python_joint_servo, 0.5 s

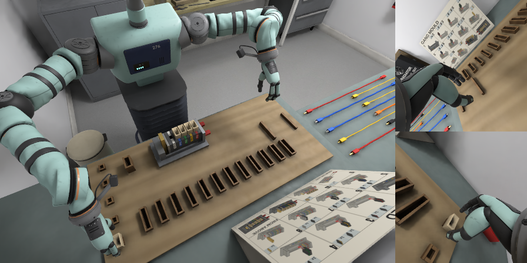R joints 96 66 -84 72 -115 58 -160, 700 -311 64, 0 0 -100, 100 0 0, 35, tips 13 7 104, 13 72 105, 6 37 62. L joints 66 88 -30 121 106 -97 81, 509 299 166, -1 0 -100, -100 0 1, 35, tips 12 -16 104, 18 -63 106, 4 -64 106. Torso joints 169. Camera 864 -145 646, -53 26 -81, 45 89 -1
right.servo_j([1.679, 1.151, -1.473, 1.265, -2.010, 1.019, -2.801])
right.gripper.move(0.035)
right.move_thumb(0.013, 0.007, 0.104)
right.move_index(0.013, 0.072, 0.105)
right.move_middle(0.006, 0.037, 0.062)
left.servo_j([1.147, 1.543, -0.518, 2.108, 1.842, -1.696, 1.407])
left.gripper.move(0.035)
left.move_thumb(0.012, -0.016, 0.104)
left.move_index(0.018, -0.063, 0.106)
left.move_middle(0.004, -0.064, 0.106)
torso.move(0.169)

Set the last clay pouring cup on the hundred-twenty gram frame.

right.servo_j([1.636, 1.135, -1.474, 1.261, -2.022, 0.971, -2.777])
right.gripper.move(0.020)
right.move_thumb(0.013, 0.019, 0.104)
right.move_index(0.013, 0.058, 0.105)
left.gripper.move(0.036)
